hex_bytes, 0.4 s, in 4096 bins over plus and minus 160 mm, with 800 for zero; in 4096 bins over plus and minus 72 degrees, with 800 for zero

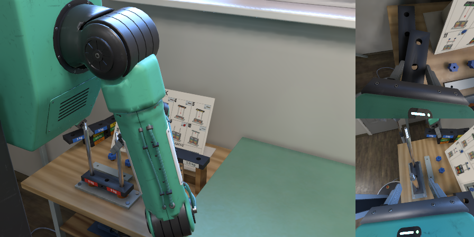R -194 682 1061, -56 76 32, 49 -1 87, 74. L -404 832 1407, 36 87 33, 67 0 -74, 56. Base. Camera 920, -1 48 87, 100 1 0

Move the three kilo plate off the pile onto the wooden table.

8008008008008008005405839E870779F8038AB95D800800800
